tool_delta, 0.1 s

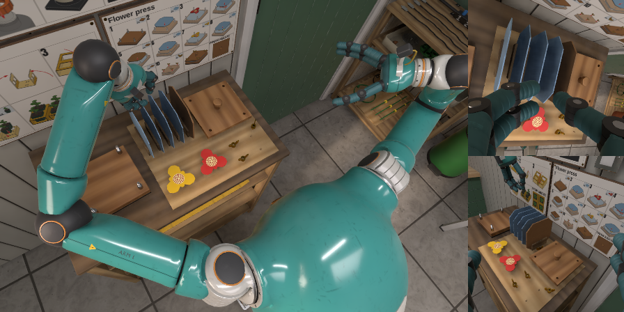R 303 502 472, -92 34 20, 15 -15 98, 126, tips 0 -75 146, 12 74 147, -12 74 147. L -163 600 451, 12 90 42, 67 -38 64, 13, tips 0 16 146, 12 -14 147, -12 -14 147. Base. Camera 892, 9 89 44, 99 -10 0

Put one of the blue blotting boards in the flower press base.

R500500500 L503494506502502502501t500500500i500500500m500500500 B500500500
